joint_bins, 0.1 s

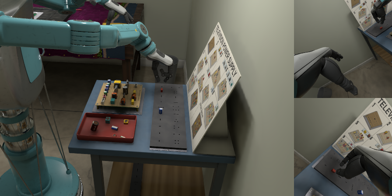R joints 93 8 -106 67 55 -63 83, 635 -47 69, 0 0 -100, 99 -17 0, 4, tips 15 33 124, 16 60 125, 6 44 74. L joints 47 51 -30 128 45 -97 47, 470 261 170, 0 0 -100, -100 0 0, 96, tips 15 12 123, 21 -106 124, 4 -106 125. Torso joints 318. Base. Camera 455 -1037 654, 10 82 -56, 99 -11 2

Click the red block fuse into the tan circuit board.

125 127 127 125 126 131 128 11 128 128 128 128 128 128 128 128 128 128 128 128 128 128 128 128 255 128 128 128 128 128 128 128 128 128 128 128 128 128
